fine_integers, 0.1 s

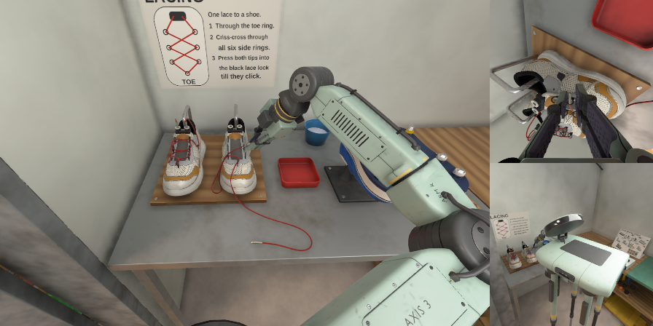R 732 -208 136, 44 33 -84, -88 -4 -48, 14. Base. Head -17 41. Camera 236 -25 517, 72 -22 -66, -29 -96 0
73244,-20805,13588,-19287,16949,-1573,1359,0,0,0,-2987,7216

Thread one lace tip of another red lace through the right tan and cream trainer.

73980,-21027,13232,-19813,15826,-85,1358,-7,-1,0,-2981,7214
